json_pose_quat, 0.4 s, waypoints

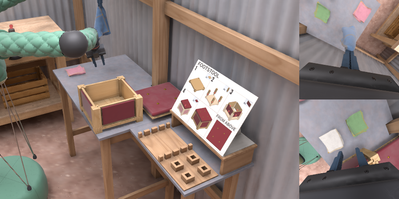R 680 -215 219, 24 13 -96, 92 -34 19, 39. L 854 156 449, 0 0 -100, -28 96 0, 2. Base. Camera 43 -1941 1103, 42 74 -53, 87 -49 1
{"right": {"position": [0.680, -0.215, 0.219], "rotation": [0.018, 0.805, 0.576, 0.138], "gripper": 0.039}, "left": {"position": [0.854, 0.156, 0.449], "rotation": [0.002, 0.143, -0.990, 0.000], "gripper": 0.002}, "base": [0.000, 0.000, 0.000]}

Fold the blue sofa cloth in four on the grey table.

{"right": {"position": [0.680, -0.189, 0.224], "rotation": [-0.009, 0.848, 0.499, 0.179], "gripper": 0.042}, "left": {"position": [0.854, 0.156, 0.450], "rotation": [0.000, -0.161, -0.987, 0.000], "gripper": 0.001}}
